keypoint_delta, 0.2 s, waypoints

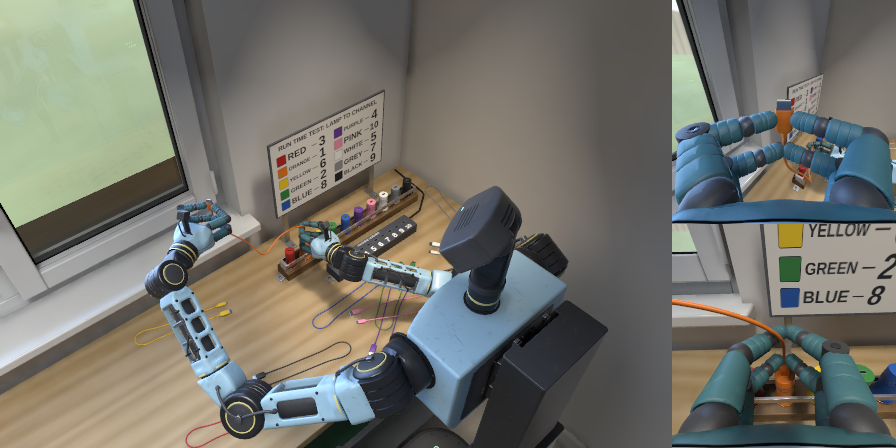R -110 1151 1141, -63 17 76, 77 1 63, 0, tips 19 -3 132, 19 8 132, -19 8 132, -19 -8 132. L -292 863 933, 28 0 96, 96 0 -28, 10, tips 19 13 108, 19 -13 108, -19 -6 109, -19 6 109. Base. Camera 1294, -1 70 71, 100 2 0

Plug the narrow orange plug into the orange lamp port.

R499504501497499497504499503t500508497i500487494m500488495r500512495 L500500500490500503509500497t500498499i500503498m500505497r500495497 B500500500
